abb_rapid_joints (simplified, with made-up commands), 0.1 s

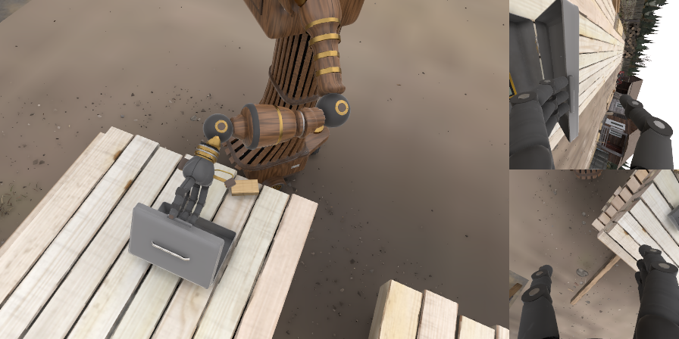R joints 112 -22 5 9 -115 -66, 666 22 1345, 0 0 -100, 0 100 0, 126, tips 0 -75 145, 23 74 147, 0 74 147, -23 74 147. L joints 3 56 99 -2 -60 -115, 607 670 1058, 65 66 -37, 27 26 93, 79, tips 0 49 145, 23 -47 146, 0 -47 146, -23 -47 146. Torso joints 799. Camera 650 1061 1853, -28 -47 -84, -92 39 9
T_ROB_R: MoveAbsJ [111.7,-21.6,4.7,8.6,-114.7,-66.2], v10, fine, tool0;
T_ROB_R: g_MoveTo 126.1;
T_ROB_R: Set_thumb [0.0,-75.3,145.1];
T_ROB_R: Set_index [23.0,73.6,146.7];
T_ROB_R: Set_middle [0.0,73.6,146.7];
T_ROB_R: Set_ring [-23.0,73.6,146.7];
T_ROB_L: MoveAbsJ [3.5,55.9,98.6,-2.1,-59.7,-114.8], v10, fine, tool0;
T_ROB_L: g_MoveTo 79.0;
T_ROB_L: Set_thumb [0.0,49.3,145.0];
T_ROB_L: Set_index [23.0,-47.3,146.5];
T_ROB_L: Set_middle [0.0,-47.4,146.4];
T_ROB_L: Set_ring [-23.0,-47.3,146.4];
Set_torso [799.3];

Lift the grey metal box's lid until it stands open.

T_ROB_R: MoveAbsJ [113.0,-21.7,2.3,9.0,-113.6,-66.3], v100, fine, tool0;
T_ROB_L: MoveAbsJ [14.9,53.5,89.3,7.8,-60.5,-128.7], v500, fine, tool0;
T_ROB_L: g_MoveTo 79.2;
T_ROB_L: Set_thumb [0.0,49.8,145.0];
T_ROB_L: Set_index [23.0,-47.6,146.7];
T_ROB_L: Set_middle [0.0,-47.6,146.7];
T_ROB_L: Set_ring [-23.0,-46.1,146.5];
